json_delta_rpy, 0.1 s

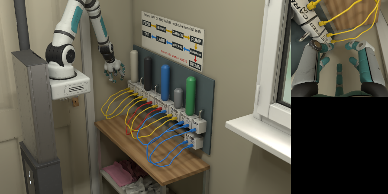R 513 291 1121, 42 31 -85, -33 93 17, 60, tips 0 -38 147, 36 -12 147, 22 31 146, -23 31 147, -37 -12 147. Base. Camera -578 -1834 1956, 48 79 -38, 85 -52 -1

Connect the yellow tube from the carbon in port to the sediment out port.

{"arm": {"position": {"x": -0.9, "y": 0.4, "z": 1.2}, "rotation": {"roll": -1.7, "pitch": -0.6, "yaw": 3.1}}}
